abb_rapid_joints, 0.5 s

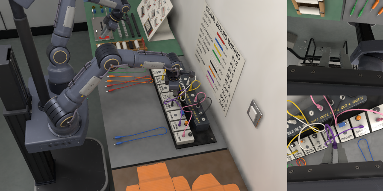R joints -27 50 -27 66 3 59 25, 626 -105 192, 19 7 -98, -29 -95 -12, 11. L joints 13 22 -10 92 -25 93 -12, 320 404 217, -56 0 -83, 1 -100 0, 22. Torso joints 522. Base. Camera 213 -1123 1328, 16 66 -73, 98 -21 3
T_ROB_R: MoveAbsJ [-27.0,50.0,-26.7,66.0,3.2,58.8,24.7], vmax, fine, tool0;
T_ROB_R: g_MoveTo 10.6;
T_ROB_L: MoveAbsJ [13.0,21.6,-10.2,91.9,-25.1,93.5,-12.3], vmax, fine, tool0;
T_ROB_L: g_MoveTo 22.1;
Set_torso [521.5];
Set_base [0.0,0.0,0.0];

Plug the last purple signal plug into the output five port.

T_ROB_R: MoveAbsJ [-18.2,53.3,-26.5,59.1,-1.2,40.4,12.2], vmax, fine, tool0;
T_ROB_R: g_MoveTo 0.1;
Set_base [-0.1,-0.1,0.0];
